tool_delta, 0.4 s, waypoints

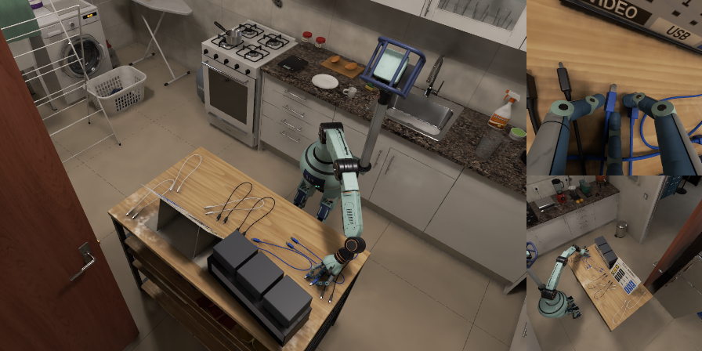R 339 1555 847, -58 78 -24, -41 -3 91, 25, tips 0 -24 147, 19 11 147, -13 9 144. Base. Camera 1574, 4 72 69, 100 -6 0

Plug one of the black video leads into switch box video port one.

R496500503500500500491t500505500i494496500m501498503 B500500500
